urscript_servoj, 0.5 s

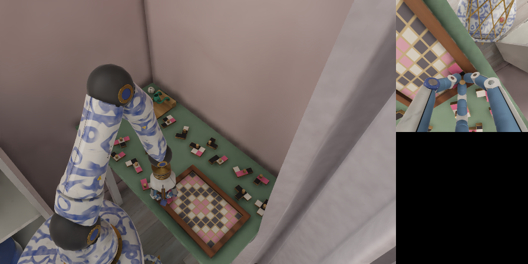R joints 28 34 -12 138 40 11 -141, 291 -190 799, 0 0 -100, 47 88 0, 7, tips 0 -11 146, 10 6 146, -10 6 146. Torso joints 543. Base. Camera -230 -248 1784, 64 -7 -77, -7 -100 3
servoj([0.4922, 0.5940, -0.2149, 2.4112, 0.7063, 0.1921, -2.4545])
rq_move(242)
set_thumb([0.000, -0.011, 0.146])
set_index([0.010, 0.006, 0.146])
set_middle([-0.010, 0.006, 0.146])
set_torso([0.543])
set_base([0.000, 0.000, 0.0000])

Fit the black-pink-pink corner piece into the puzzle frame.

servoj([0.5078, 0.6022, -0.1982, 2.4105, 0.7112, 0.1799, -2.4614])
rq_move(228)
set_thumb([0.000, -0.015, 0.147])
set_index([0.014, 0.008, 0.146])
set_middle([-0.014, 0.008, 0.146])
set_base([0.000, 0.000, -0.0002])
